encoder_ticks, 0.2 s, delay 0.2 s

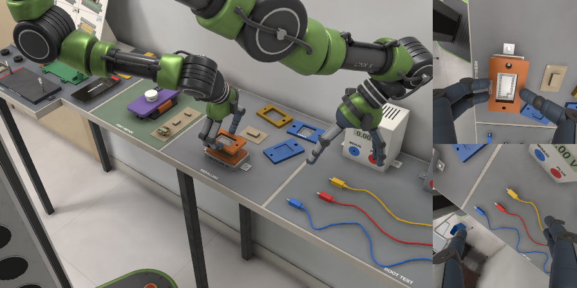R joints 4 45 24 11 -115 17, 580 -238 133, -14 1 -99, 93 -34 -14, 126, tips 0 -75 146, 12 74 147, -12 74 147. L joints -40 -3 86 -39 -68 -106, 419 21 64, 0 0 -100, 92 40 0, 43, tips 0 30 129, 12 -30 131, -12 -30 131. Torso joints 825. Base. Camera 52 -788 807, 30 70 -65, 89 -44 -7
2095,2559,2316,2175,738,2243,126,0,-75,146,12,74,147,-12,74,147,1593,2016,3021,1609,1279,840,43,0,30,129,12,-30,131,-12,-30,131,825,0,0,2048

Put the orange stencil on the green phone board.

2095,2560,2314,2175,739,2243,126,0,-75,146,12,74,147,-12,74,147,1595,2021,3003,1606,1290,855,28,0,13,121,12,-16,126,-12,-17,126,825,0,0,2048
